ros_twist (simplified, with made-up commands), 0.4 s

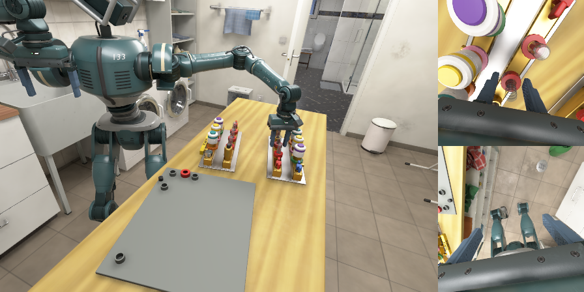R 347 -63 1152, 0 0 -100, 0 -100 0, 110. L 247 672 924, -1 0 -100, -1 -100 0, 43. Base. Camera 1007 332 1383, -84 11 -52, 9 99 6

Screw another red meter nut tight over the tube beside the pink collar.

right_twist: {linear: {x: 0.000, y: 0.000, z: 0.000}, angular: {x: 0.00, y: 0.00, z: 0.00}}
right_gripper: {position: 0.110}
left_twist: {linear: {x: -0.001, y: 0.000, z: -0.001}, angular: {x: 0.01, y: -0.01, z: 1.96}}
left_gripper: {position: 0.043}
cmd_vel: {linear: {x: 0.000, y: 0.000}, angular: {z: 0.000}}
